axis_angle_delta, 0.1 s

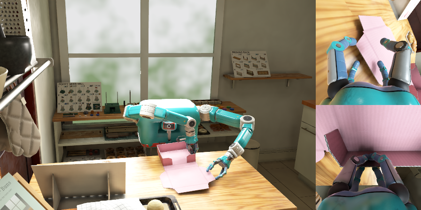R 317 113 64, 1 15 -99, -70 70 10, 3, tips 0 -6 124, 7 0 123, 0 11 123, -11 0 123. L 589 160 51, 37 -78 -50, 20 -46 87, 73, tips 0 43 123, 43 0 123, 0 -43 123, -43 0 123. Base. Camera 2077 -434 891, -95 17 -27, 17 99 2

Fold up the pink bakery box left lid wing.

right position: 0.0 0.0 0.1; rotation: 0.72 0.45 0.53 0.1; gripper: 0.0; thumb: 0.0 1.1 -0.6; index: -1.2 0.0 -0.7; middle: 0.0 -1.1 -0.6; ring: 1.1 0.0 -0.5
left position: 0.0 -2.4 -0.1; rotation: 0.97 -0.21 0.10 0.1; gripper: 7.3; thumb: 0.0 0.0 0.0; index: 0.0 0.0 0.0; middle: 0.0 0.0 0.0; ring: -0.1 0.0 0.0
